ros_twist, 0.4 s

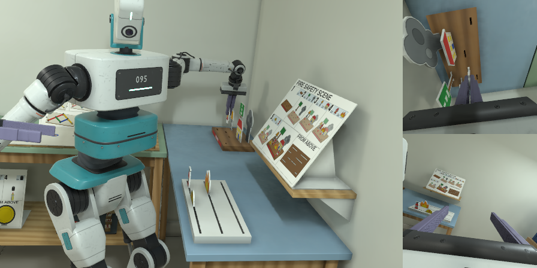R 276 -421 344, 70 71 -7, 71 -68 21, 128. L -28 811 152, -22 19 -96, -69 -73 1, 5. Base. Camera 1070 -884 639, -57 77 -29, 78 62 9

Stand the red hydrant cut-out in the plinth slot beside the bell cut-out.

right_twist: {linear: {x: 0.000, y: 0.000, z: 0.000}, angular: {x: 0.00, y: 0.00, z: 0.00}}
right_gripper: {position: 0.128}
left_twist: {linear: {x: -0.055, y: 0.074, z: -0.107}, angular: {x: 0.00, y: 0.00, z: 0.00}}
left_gripper: {position: 0.000}
cmd_vel: {linear: {x: 0.000, y: 0.000}, angular: {z: 0.000}}
